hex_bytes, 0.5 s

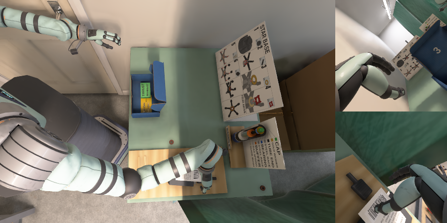R 201 801 -61, -1 100 0, 8 1 -100, 63, tips 12 2 105, 18 76 106, 3 77 105. L -191 711 508, 67 74 -1, -74 67 1, 43, tips 12 -11 104, 18 -67 106, 4 -67 105. Base. Camera 930, 6 96 27, 100 -7 0

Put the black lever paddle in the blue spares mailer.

9428A099F8067FB8693898008008008008008008008008008037FE7FE80080080078A800800800800800800800800800800800800
